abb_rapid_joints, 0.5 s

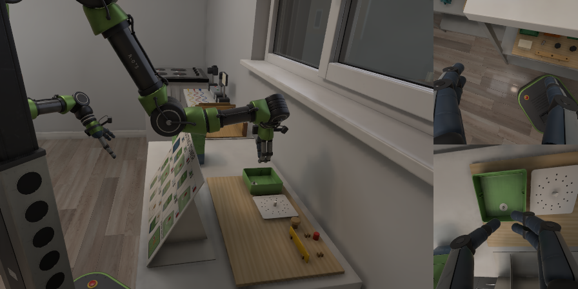R joints 47 20 79 44 -94 96, 496 -544 1035, 8 2 -100, -75 -66 -7, 17, tips 0 -17 146, 12 17 147, -12 17 146. L joints 2 -26 110 40 -87 33, 360 131 947, 51 -19 -84, -60 -77 -19, 126, tips 0 75 145, 12 -74 147, -12 -74 147. Torso joints 834. Base. Camera -433 -860 1513, 80 44 -41, 50 -86 5
T_ROB_R: MoveAbsJ [47.3,19.9,79.2,44.2,-93.8,96.0], vmax, fine, tool0;
T_ROB_R: g_MoveTo 17.0;
T_ROB_R: Set_thumb [0.0,-17.5,145.7];
T_ROB_R: Set_index [11.5,16.7,147.0];
T_ROB_R: Set_middle [-11.5,16.5,146.5];
T_ROB_L: MoveAbsJ [2.1,-25.6,109.7,40.0,-86.8,32.5], vmax, fine, tool0;
T_ROB_L: g_MoveTo 126.1;
T_ROB_L: Set_thumb [0.0,75.2,145.4];
T_ROB_L: Set_index [11.5,-74.1,146.5];
T_ROB_L: Set_middle [-11.5,-74.1,146.5];
Set_torso [834.2];
Set_base [0.0,0.0,0.0];

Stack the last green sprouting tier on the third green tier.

T_ROB_R: MoveAbsJ [50.6,23.5,69.7,40.1,-93.2,91.1], vmax, fine, tool0;
T_ROB_R: g_MoveTo 16.9;
T_ROB_R: Set_thumb [0.0,-17.1,145.4];
T_ROB_R: Set_index [11.5,16.2,146.7];
T_ROB_R: Set_middle [-11.5,16.9,147.0];
T_ROB_L: MoveAbsJ [2.2,-25.6,109.7,40.0,-86.8,32.5], vmax, fine, tool0;
Set_base [0.0,-0.1,0.0];
